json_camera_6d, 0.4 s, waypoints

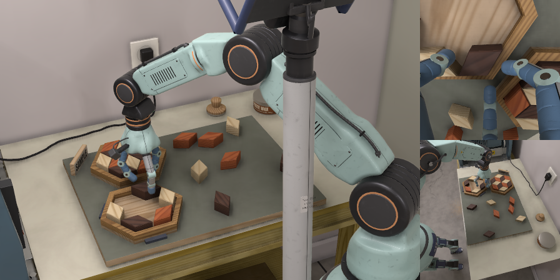R -164 90 1733, 3 85 53, -39 -48 79, 55, tips 0 -56 146, 22 13 147, -21 12 146. Base. Camera 1111, -1 -83 -55
{"arm": {"position": [-0.164, 0.090, 1.733], "rotation": [-0.919, 0.236, -0.317, -0.394, -0.476, 0.786], "gripper": 0.055, "thumb": [0.000, -0.056, 0.146], "index": [0.022, 0.013, 0.147], "middle": [-0.021, 0.012, 0.146]}, "base": [0.000, 0.000, 0.000]}

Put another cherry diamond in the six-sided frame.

{"arm": {"position": [-0.102, -0.002, 1.844], "rotation": [-0.988, 0.099, -0.116, -0.151, -0.530, 0.835], "gripper": 0.055, "thumb": [0.000, -0.056, 0.146], "index": [0.021, 0.012, 0.147], "middle": [-0.022, 0.012, 0.147]}, "base": [0.000, 0.000, 0.000]}
